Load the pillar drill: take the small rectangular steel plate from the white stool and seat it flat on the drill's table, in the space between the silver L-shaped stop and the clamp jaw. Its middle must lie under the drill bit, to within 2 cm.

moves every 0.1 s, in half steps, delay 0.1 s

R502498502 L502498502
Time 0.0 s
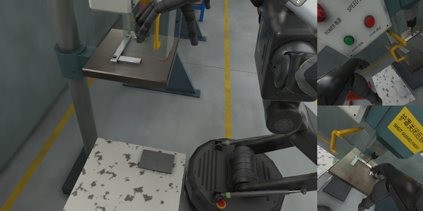C543 R527574452500600500402500520096t515488623i521606624m504606625r487607622l472604602e561539525 L507566378500600500598500480096t515512623i521394624m504394625r487393622l472396602e577542314

hold
L500502496
L495506488500502500500
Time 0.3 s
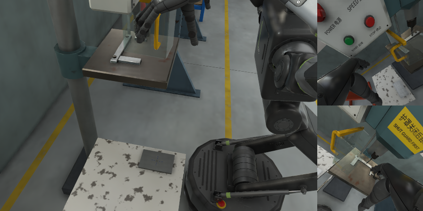C543 R527574451500600500402500520096t515488623i521606624m504606625r487607622l472604602e561539524 L507566378500600500598500480096t515512623i521394624m504394625r487393622l472396602e577542314

L490514479500504498500e505514490
L487522469500506496500e507518485
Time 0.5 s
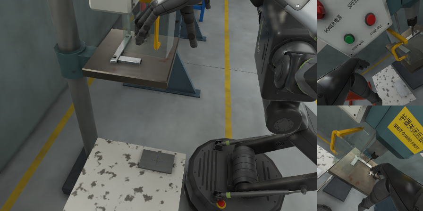C543 R527574452500600500402500520096t515488623i521606624m504606625r487607622l472604602e561539524 L506567376500600500598500479096t515512623i521394624m504394625r487393622l472396602e577543313

L485530461500508496500e509524481
L482538453500512496500e506534477
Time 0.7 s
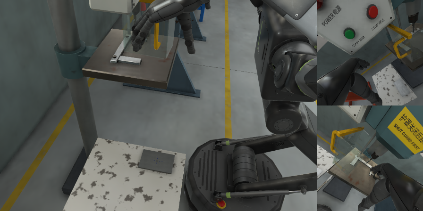C543 R527574451500600500402500520096t515488623i521606624m504606625r487607622l472604602e561539524 L504570373502600500597498477096t515512623i521394624m504394625r487393622l472396602e577544312

L480550447500514496500e508540475
L480560445500516496500e506548473
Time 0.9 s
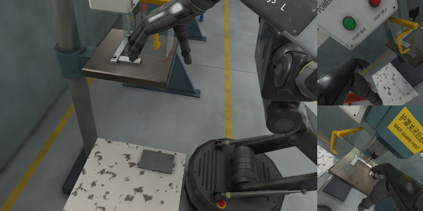C543 R527574452500600500402500520096t515488623i521606624m504606625r487607622l472604602e561539524 L503574368503600500596497473096t515512623i521394624m504394625r487393622l472396602e578547310

L480572445500518494500e502552474
L480584447502522494500e502558474
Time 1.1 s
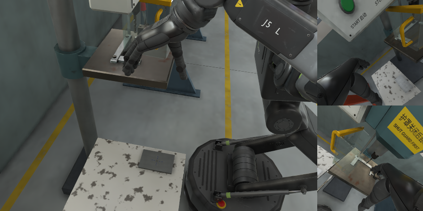C543 R527574452500600500402500520096t515488623i521606624m504606625r487607622l472604602e561539524 L500581362505600500594495468096t515512623i521394624m504394625r487393622l472396602e579552307

L480594451502526496500e498562476
L483606459502528496500e498568476
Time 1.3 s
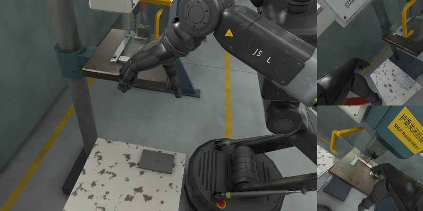C543 R527574452500600500402500520096t515488623i521606624m504606625r487607622l472604602e561539525 L498590357508600501591493460096t515512623i521394624m504394625r487393622l472396602e579557304

L486614469502532496500e492572479
L490624479502534498500e491574483
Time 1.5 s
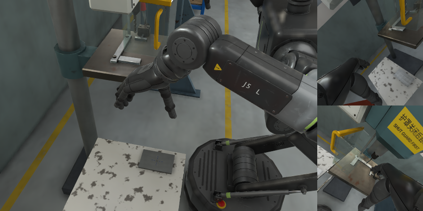C543 R527574451500600500402500520096t515488623i521606624m504606625r487607622l472604602e561539525 L497600353509600500587492451096t515512623i521394624m504394625r487393622l472396602e579564302

L493628491502538500500
L496632506502540500500
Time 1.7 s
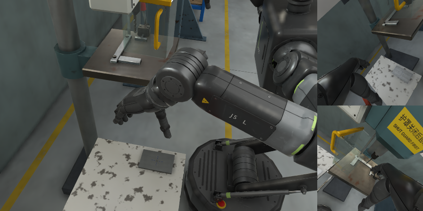C543 R527574451500600500402500520096t515488623i521606624m504606625r487607622l472604602e561539525 L495613351510600500580492441096t515512623i521394624m504394625r487393622l472396602e577571300

L500634520502544500500e476574496
L505634532502544502500e472572500
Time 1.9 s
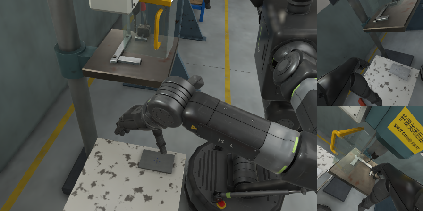C543 R527574451500600500402500520096t515488623i521606624m504606625r487607622l472604602e561539525 L495626351510599500571493430096t515512623i521394624m504394625r487393622l472396602e576578299

L509626541502546504500e472570504
L516622547502546506500e473564508
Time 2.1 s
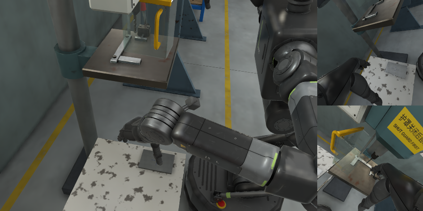C543 R527574452500600500402500520096t515488623i521606624m504606625r487607622l472604602e561539525 L495640355509600500560494420096t515512623i521394624m504394625r487393622l472396602e573586299

L516608555503546508500e467552513
L523604556502544506500e467548515
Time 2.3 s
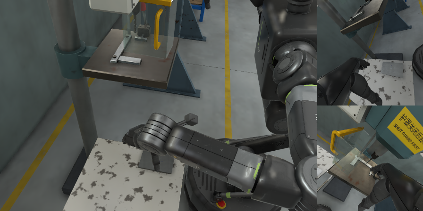C543 R527574452500600500402500520096t515488623i521606624m504606625r487607622l472604602e561539525 L497652359507600499546496411096t515512623i521394624m504394625r487393622l472396602e570593300

L523590556503542508500e467542517
L526584554503540508500e471540516
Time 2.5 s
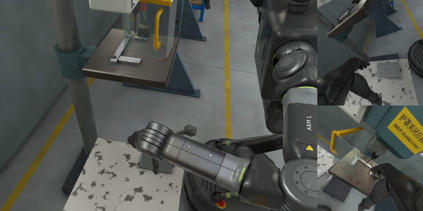C543 R527574452500600500402500520096t515488623i521606624m504606625r487607622l472604602e561539525 L498662365505600499532498405096t515512623i521394624m504394625r487393622l472396602e566598302

L526572552503536508500e473534516
L524558546503532508500e475528516
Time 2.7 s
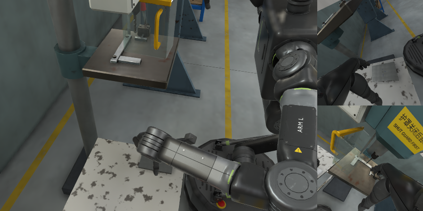C543 R527574452500600500402500520096t515488623i521606624m504606625r487607622l472604602e561539525 L501670370502600500519499402096t515512623i521394624m504394625r487393622l472396602e563602303

L523550540502528506500e479522514
L521538532500522506500e483516511
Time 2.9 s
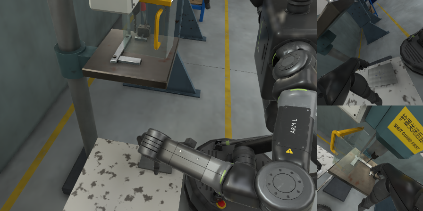C543 R527574452500600500402500520096t515488623i521606624m504606625r487607622l472604602e561539525 L503676375500600500509500400096t515512623i521394624m504394625r487393622l472396602e561605305

L516528525500516504500e487514509
L509516517500512504500e491508507
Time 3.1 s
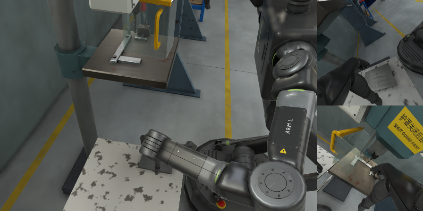C543 R527574452500600500402500520096t515488623i521606624m504606625r487607622l472604602e561539525 L505680378498600500501500400096t515512623i521394624m504394625r487393622l472396602e559607306

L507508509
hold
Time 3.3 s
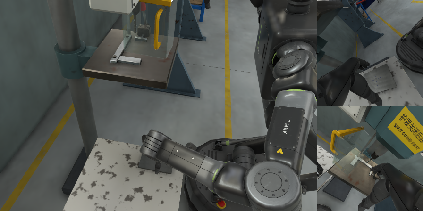C543 R527574452500600500402500520096t515488623i521606624m504606625r487607622l472604602e561539525 L505682379497600501498501400096t515512623i521394624m504394625r487393622l472396602e558608307

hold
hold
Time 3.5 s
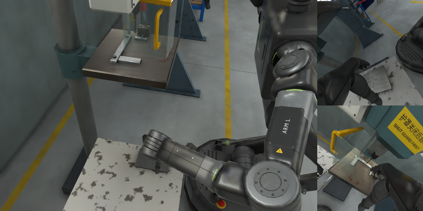C543 R527574452500600500402500520096t515488623i521606624m504606625r487607622l472604602e561539525 L505682379497600501497501400096t515512623i521394624m504394625r487393622l472396602e557608307

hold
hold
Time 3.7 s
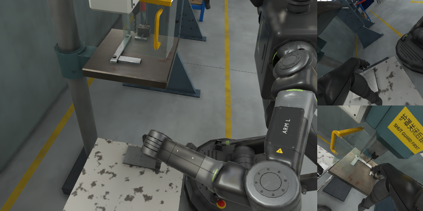C543 R527574452500600500402500520096t515488623i521606624m504606625r487607622l472604602e561539525 L505682379497600501497501400096t515512623i521394624m504394625r487393622l472396602e558608307

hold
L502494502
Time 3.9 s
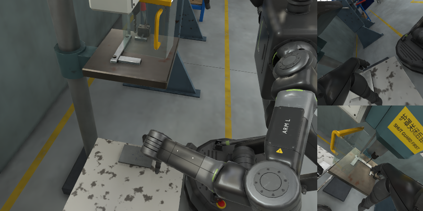C543 R527574452500600500402500520096t515488623i521606624m504606625r487607622l472604602e561539525 L505682379497600501497501400096t515512623i521394624m504394625r487393622l472396602e558608307

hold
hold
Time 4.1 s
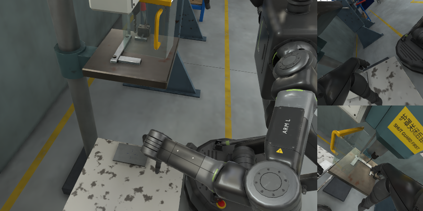C543 R527574452500600500402500520096t515488623i521606624m504606625r487607622l472604602e561539525 L506681379497600501498501400096t515512623i521394624m504394625r487393622l472396602e558608307

hold
L484490505
L463482511
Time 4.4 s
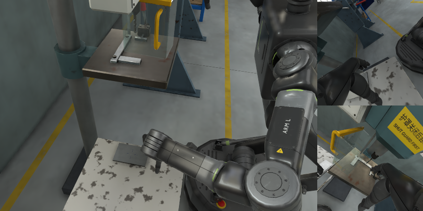C543 R527574452500600500402500520096t515488623i521606624m504606625r487607622l472604602e561539525 L506681379497600501498501400096t515512623i521394624m504394625r487393622l472396602e558608307

L439478519502502500500
L426484522
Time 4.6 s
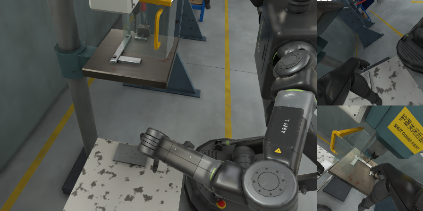C543 R527574451500600500402500520096t515488623i521606624m504606625r487607622l472604602e561539525 L502680380497600501497501400096t515512623i521394624m504394625r487393622l472396602e556609308

L420492524
L426502524
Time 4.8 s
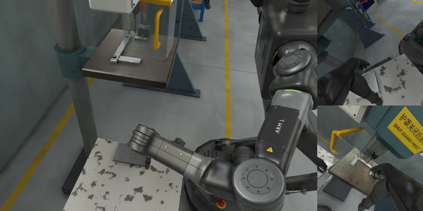C543 R527574452500600500402500520096t515488623i521606624m504606625r487607622l472604602e561539525 L497679381498600502497502400096t515512623i521394624m504394625r487393622l472396602e551611312

L444510523498498502500
L463514517
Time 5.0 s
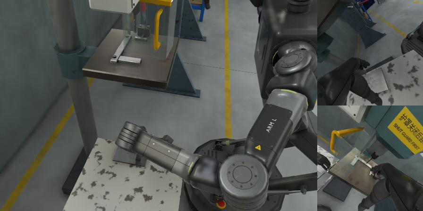C543 R527574452500600500402500520096t515488623i521606624m504606625r487607622l472604602e561539525 L487679384498600502497502400096t515512623i521394624m504394625r487393622l472396602e546615317

L485510509
L496502504
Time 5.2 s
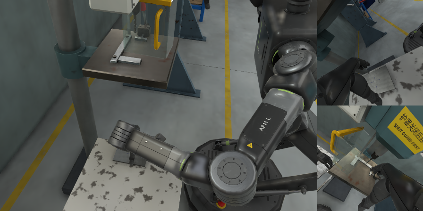C543 R527574452500600500402500520096t515488623i521606624m504606625r487607622l472604602e561539524 L483680386498600501497501400096t515512623i521394624m504394625r487393622l472396602e543617320

hold
L502496502500500500500
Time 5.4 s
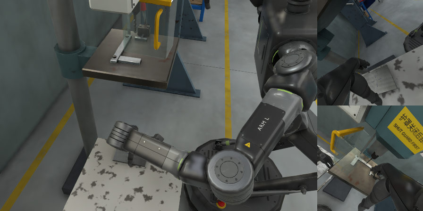C543 R527574452500600500402500520096t515488623i521606624m504606625r487607622l472604602e561539524 L482681386497600501497501400096t515512623i521394624m504394625r487393622l472396602e542617321

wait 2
L502516502t500495501i500505501m500506500r500506500l500504502
L502532502500498500500t500489501i500511501m500511500r500511500l500508504
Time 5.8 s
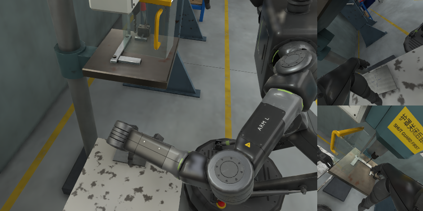C543 R527574452500600500402500520096t515488623i521606624m504606625r487607622l472604602e561539524 L482681387497600501497501400096t515512623i521394624m504394625r487393622l472396602e542617321

L504538502t500489501i500512501m500512500r500512500l500508504
L502528500t500488500i500511500m500512500r500512500
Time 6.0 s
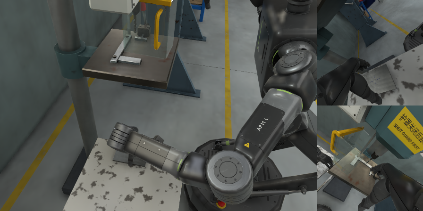C543 R527574452500600500402500520096t515488623i521606624m504606625r487607622l472604602e561539524 L482684387498600501498501400093t515507624i521400625m504399625r488399622l472399604e542619321

L502516500t500490501i500504501m500503500r500506500l501505502
Lt500499500i500501500r500501500l501505502
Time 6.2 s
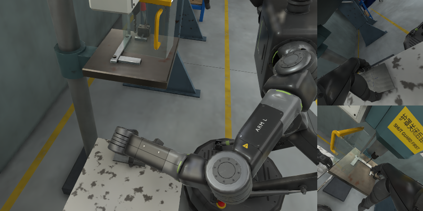C543 R527574452500600500402500520096t515488623i521606624m504606625r487607622l472604602e561539524 L482687387498600501498501400078t515500624i521407626m504407625r488406622l472404606e542620322

Lt500491501i500503500m500502500r500504500l500506502
L502502502i500504500m500504500
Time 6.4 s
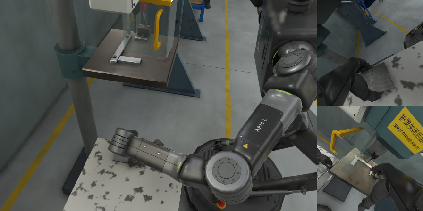C543 R527574452500600500402500520096t515488623i521606624m504606625r487607622l472604602e561539524 L482688387497600502498502400077t515499624i521408626m504406625r488409622l472407608e542620322

hold
Lr500501500
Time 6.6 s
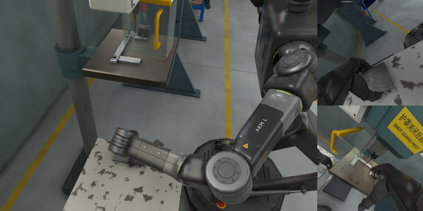C543 R527574452500600500402500520096t515488623i521606624m504606625r487607622l472604602e561539524 L482688387497600502498502400076t515499624i521409626m504406625r488411622l472410609e542620322

Lr500501500
L502502502498498500500
L506502500500490500500e505492492
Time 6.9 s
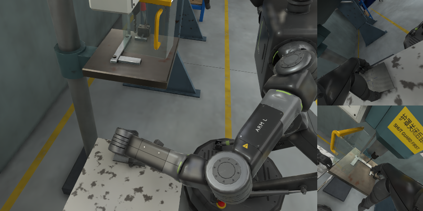C543 R527574452500600500402500520096t515488623i521606624m504606625r487607622l472604602e561539524 L482688387497600501498501400076t515499625i521409626m504407625r488413622l472411609e542620322

L508502499500480500500
L512502499500470500500
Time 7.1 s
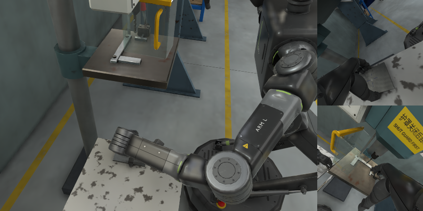C543 R527574452500600500402500520096t515488623i521606624m504606625r487607622l472604602e561539524 L482688387497600501500501400076t514499624i521409626m504407625r488413622l472411609e543620322

L512502499500466500500t505492500
L514502497500466498500
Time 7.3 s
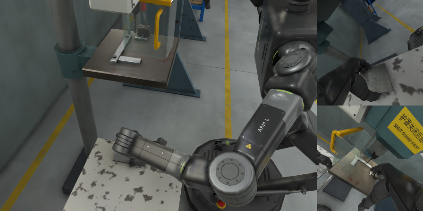C543 R527574452500600500402500520096t515488623i521606624m504606625r487607622l472604602e561539524 L483688387497600501509501400076t511498624i521409626m505406625r488413622l472411609e544618320

L516502495500464498500t507492500i499503500
L516504495498464498500
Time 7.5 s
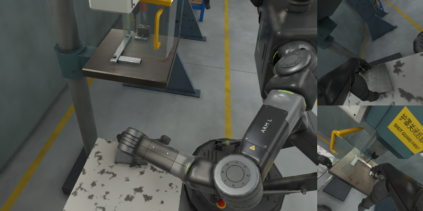C543 R527574452500600500402500520096t515488623i521606624m504606625r487607622l472604602e561539524 L484688386497600501520502402075t512498624i521409626m505406625r488413622l472411609e546617318

L516506495498464500500t502493501
L518506495500464500500t502493501i500503500
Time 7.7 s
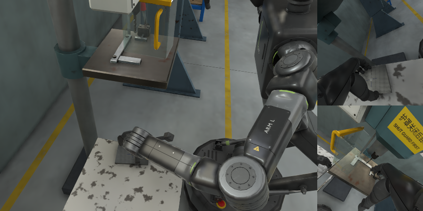C543 R527574452500600500402500520096t515488623i521606624m504606625r487607622l472604602e561539524 L485687386497600500532501405072t514495624i521410626m505406625r488413622l472411609e548616316

L518506495500464500500t502493501i500504500
L520506496500464498500t504492500
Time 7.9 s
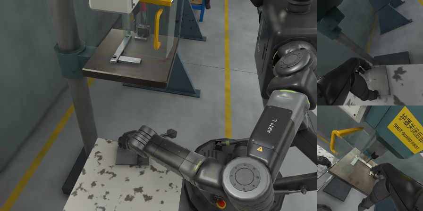C543 R527574452500600500402500520096t515488623i521606624m504606625r487607622l472604602e561539524 L485687386497600499540501408071t512494624i521410626m505405625r488413622l472411609e550615314

L520506496502464498500t505491500i500504500m499506500
L520506496502464498500t505489500i500504500
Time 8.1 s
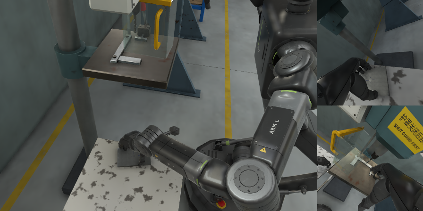C543 R527574451500600500402500520096t515488623i521606624m504606625r487607622l472604602e561539524 L487687385497600499553501415070t510493624i521411625m505405625r488413622l472411609e552614313

L520506496500464498500t505489500i500505500m499507500
L520506496500464500500t505492501i500503501m499507500
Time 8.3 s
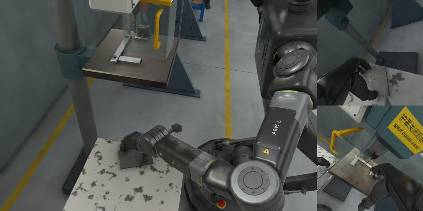C543 R527574451500600500402500520096t515488623i521606624m504606625r487607622l472604602e561539524 L488687385497600499562501422069t510493624i521412625m505404625r488413622l472411609e553614311

L522506494500464500500t505495501i500501501m499506500
L522506494500464498500t505498501i500499500m500505500
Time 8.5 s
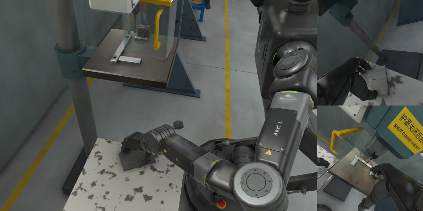C543 R527574452500600500402500520096t515488623i521606624m504606625r487607622l472604602e561539524 L490687384497600499571501429069t510492624i521413625m505404625r488413622l472411609e555614311

L522508496500462498500t505497501
L522508496500462498500t504492500i500502500m500507500e510510497
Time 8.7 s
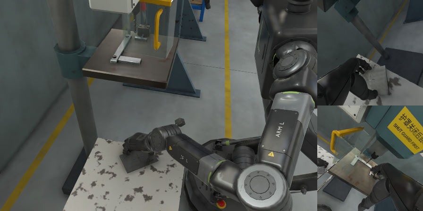C543 R527574452500600500402500520096t515488623i521606624m504606625r487607622l472604602e561539524 L491687384497600499578501438069t511492624i521412626m504404625r488413622l472411609e557615310

L524508496500464500500t504490500i500504500m499508500
L524508494500464500500t505488500i500505501
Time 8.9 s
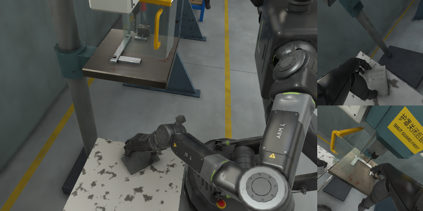C543 R527574452500600500402500520096t515488623i521606624m504606625r487607622l472604602e561539524 L493687384498600498585501448069t511492625i521412625m505404625r488413622l472411609e558616310

L526508494500464498500t505490500i500504500
L528508494500462498500t505491500
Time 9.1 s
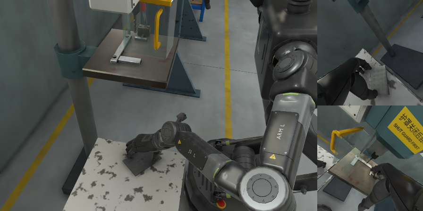C543 R527574452500600500402500520096t515488623i521606624m504606625r487607622l472604602e561539524 L494687383497600498589502455068t511491624i521412626m505403625r488413622l472411609e559616309

L530506494500464498500
L535508491500464500500
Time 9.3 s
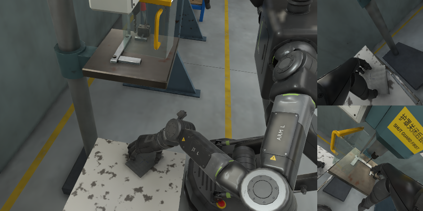C543 R527574452500600500402500520096t515488623i521606624m504606625r487607622l472604602e561539524 L497687382498600498595501469068t512491625i521412626m504403625r488413622l472411609e559618310

L543508489500466500500t503494500i500502500m500508499
L565508485500474498500t503497500
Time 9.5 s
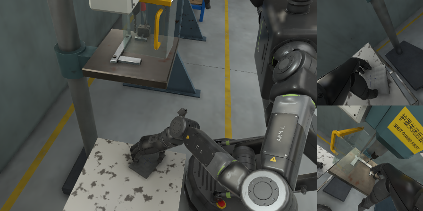C543 R527574452500600500402500520096t515488623i521606624m504606625r487607622l472604602e561539524 L499687382498600498598502480068t513491625i521412625m504403625r488413622l472411609e560619310

L585508479500484498500t502499500i500501500m500507500
L598508474t502502500i500500501m500506500
